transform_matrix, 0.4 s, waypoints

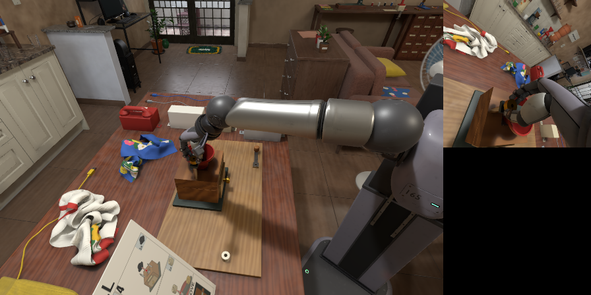R 434 -494 1064, 0 1 -100, 12 -99 -1, 18, tips 13 22 104, 20 52 105, 5 53 105, -8 36 47. Base. Camera 713 -104 1501, -54 -54 -65, -70 72 -1
matrix: 0.993 0.122 -0.004 0.434 0.122 -0.993 0.009 -0.494 -0.003 -0.009 -1.000 1.064; gripper: 0.018; thumb: 0.013 0.022 0.104; index: 0.020 0.052 0.105; middle: 0.005 0.053 0.105; ring: -0.008 0.036 0.047
base: 0.000 0.000 0.000

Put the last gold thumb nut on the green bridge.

matrix: 0.720 -0.694 -0.007 0.434 -0.694 -0.720 0.001 -0.494 -0.006 0.004 -1.000 1.063; gripper: 0.003; thumb: 0.014 0.039 0.099; index: 0.019 0.043 0.102; middle: 0.005 0.045 0.102
